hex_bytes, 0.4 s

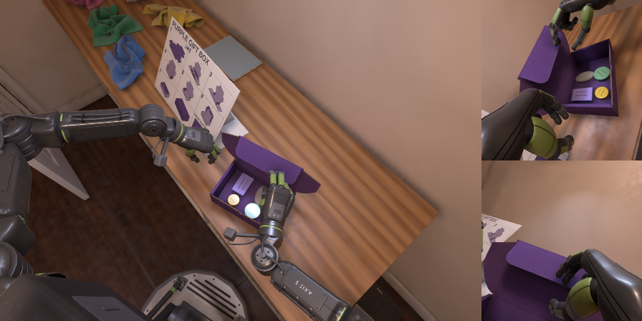R 83 738 303, -2 63 77, 37 -72 59, 34, tips 15 21 124, 23 73 125, 6 68 124, -10 41 66, -21 40 59. L -115 762 392, 0 100 0, -100 0 -7, 26, tips 15 -27 124, 24 -68 125, 6 -67 125, -10 -40 66, -21 -39 60. Base. Camera 1666, 0 89 45, 100 0 0

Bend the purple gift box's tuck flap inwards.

88D8396C896E8088AAA0780080080080080080080683380F8008008008008008007C07F07878918FB69ABB3800800800800800800800800800800800800800800800800800800
